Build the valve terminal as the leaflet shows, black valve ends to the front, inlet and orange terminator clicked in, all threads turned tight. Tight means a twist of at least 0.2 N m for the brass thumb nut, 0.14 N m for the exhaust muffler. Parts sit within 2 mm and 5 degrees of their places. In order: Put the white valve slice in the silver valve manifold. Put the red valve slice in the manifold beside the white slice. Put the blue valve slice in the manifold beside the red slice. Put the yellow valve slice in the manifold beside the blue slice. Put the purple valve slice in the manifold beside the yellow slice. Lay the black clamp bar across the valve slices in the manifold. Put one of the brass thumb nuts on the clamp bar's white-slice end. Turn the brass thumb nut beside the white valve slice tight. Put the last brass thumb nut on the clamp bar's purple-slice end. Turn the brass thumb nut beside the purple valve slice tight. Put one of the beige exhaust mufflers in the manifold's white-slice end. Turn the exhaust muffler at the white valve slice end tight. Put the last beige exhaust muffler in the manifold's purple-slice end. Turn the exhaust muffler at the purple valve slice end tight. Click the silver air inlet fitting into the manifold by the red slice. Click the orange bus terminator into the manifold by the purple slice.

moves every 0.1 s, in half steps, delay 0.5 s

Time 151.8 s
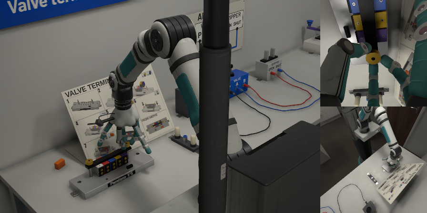C526 R460706597499600500526500597024t500480647i591471645m511517647r488517647l400467640e503585525

R502498499502402500500i512496491r501500500l494498495
R502498499500402500500i510497493l489497490
R502498500500404498500i507498494
R502498500502404500500l491497492
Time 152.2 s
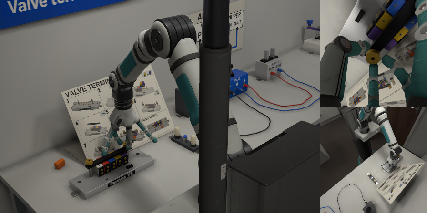C526 R460706597499600500454500589031t500477647i594470643m514519647r486520647l399467639e503585525

R500500498502404500500i502499498
R502498499502404500500i502499498l496499496
R502498499500422500500t500503500i503499497m498497500r502497500l498499498
R502498499500460500500t500505500m497496500r503496500
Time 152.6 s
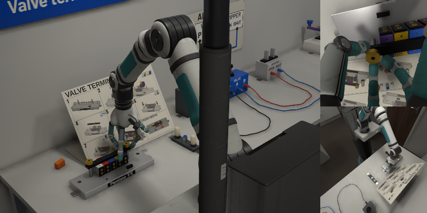C526 R460706597499600500406499534031t500476647i609464632m514519647r486519647l395466636e504585525

Rt500505500m497496500r503496500
Rt500505500m497496500r503495500
Rt500500499m497496500r503495500
Rm500499500r502497500
